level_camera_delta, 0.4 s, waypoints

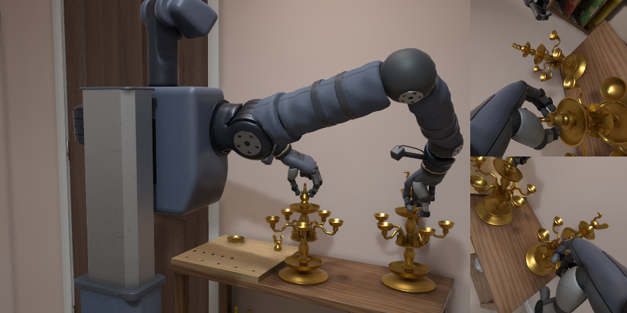R 449 286 1181, 0 100 0, -5 0 100, 27, tips 16 18 107, 17 76 108, 6 43 74, -10 40 66, -22 39 60. L 206 267 1406, 13 90 41, -98 4 21, 23, tips 15 -27 125, 24 -66 125, 7 -64 126, -10 -43 56, -22 -42 51. Base. Camera 529, 0 12 99, 100 0 0

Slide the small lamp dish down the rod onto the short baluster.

R500500500500500501500t500500500i500500500m500500500r500500499l500500500 L499499499500500500511t500505500i500495500m500492500r500502507l501503506 B500500500
